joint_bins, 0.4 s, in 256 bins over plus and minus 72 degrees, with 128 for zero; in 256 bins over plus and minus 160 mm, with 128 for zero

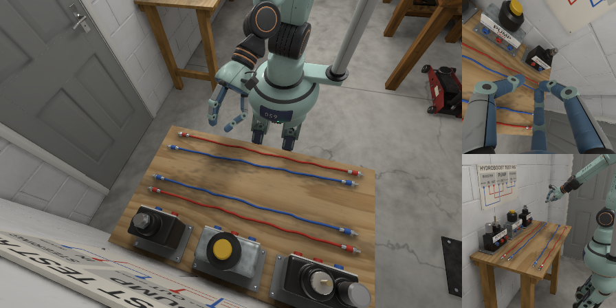R joints 12 -17 141 56 -6 17, 428 -119 1198, 77 -27 -58, -10 -95 31, 18, tips 0 -34 146, 7 4 147, -7 4 147. Torso joints 312. Base. Camera 740 57 1631, -45 -22 -86, -29 95 -8

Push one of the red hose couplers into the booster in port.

99 157 125 93 110 141 31 128 128 128 128 128 128 128 128 128 128 128 128 128
